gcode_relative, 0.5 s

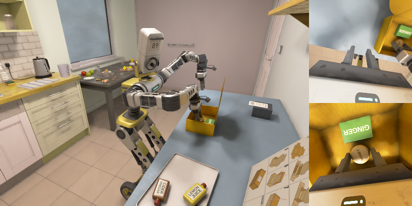R 434 -6 881, 31 0 -95, 2 -100 1, 61. L 397 211 1023, 14 1 -99, 2 -100 0, 35. Base. Camera 584 -982 1434, -40 82 -42, 90 43 -2

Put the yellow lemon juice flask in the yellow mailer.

T1 G91 G1 X5.7 Y-47.0 Z75.3 A1.8 B0.6 C-8.6 S60.6
